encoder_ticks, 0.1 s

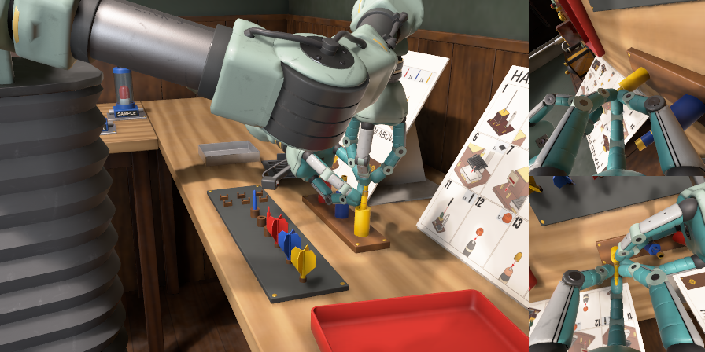R joints 67 29 -58 81 -155 127 140, 574 -186 895, 0 10 -100, 78 62 6, 9, tips 0 -13 146, 11 5 147, -11 6 146. L joints 69 12 -101 70 -25 17 86, 570 -163 855, 19 -91 -37, -7 37 -93, 0, tips 0 9 146, 8 -2 147, -6 -3 147. Torso joints 363. Base. Camera 82 -823 1164, 42 85 -32, 89 -45 -1
2807,2380,1391,2968,284,3493,3638,9,0,-13,146,11,5,147,-11,6,146,2837,2187,894,2843,1763,2242,3022,0,0,9,146,8,-2,147,-6,-3,147,363,0,0,2048

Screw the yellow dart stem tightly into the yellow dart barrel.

2808,2381,1388,2966,289,3489,3632,12,0,-14,146,12,7,146,-12,7,146,2838,2182,892,2839,1763,2243,3023,1,0,5,145,1,0,144,-1,-1,144,363,0,0,2048
